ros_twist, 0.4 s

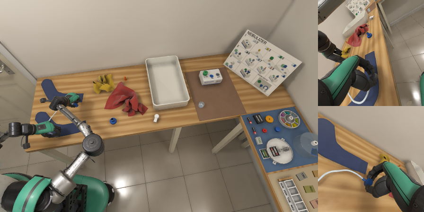R 611 -49 940, 0 0 -100, 100 2 0, 17, tips 15 30 124, 24 61 125, 6 62 125, -10 41 57, -22 41 52. L 386 -12 936, 0 1 -100, -65 76 1, 16, tips 15 -30 124, 24 -60 126, 6 -62 126, -10 -42 57, -22 -42 51. Base. Camera 126 -689 1997, 47 7 -88, 17 -99 1

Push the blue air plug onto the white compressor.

right_twist: {linear: {x: 0.013, y: 0.217, z: -0.020}, angular: {x: -0.02, y: -0.01, z: 0.94}}
right_gripper: {position: 0.002}
right_thumb: {thumb_x: 0.000, thumb_y: 0.000, thumb_z: 0.000}
right_index: {index_x: 0.000, index_y: 0.000, index_z: 0.000}
right_middle: {middle_x: 0.000, middle_y: 0.000, middle_z: 0.000}
right_ring: {ring_x: 0.001, ring_y: 0.004, ring_z: -0.002}
right_little: {little_x: 0.000, little_y: 0.000, little_z: 0.000}
left_twist: {linear: {x: 0.027, y: 0.000, z: -0.020}, angular: {x: -0.01, y: 0.00, z: 0.95}}
left_gripper: {position: 0.002}
left_thumb: {thumb_x: 0.000, thumb_y: 0.000, thumb_z: 0.000}
left_index: {index_x: 0.000, index_y: 0.000, index_z: 0.000}
left_middle: {middle_x: 0.000, middle_y: 0.000, middle_z: 0.000}
left_ring: {ring_x: 0.000, ring_y: 0.000, ring_z: 0.000}
left_little: {little_x: 0.000, little_y: 0.000, little_z: 0.000}
cmd_vel: {linear: {x: 0.000, y: 0.000}, angular: {z: 0.000}}
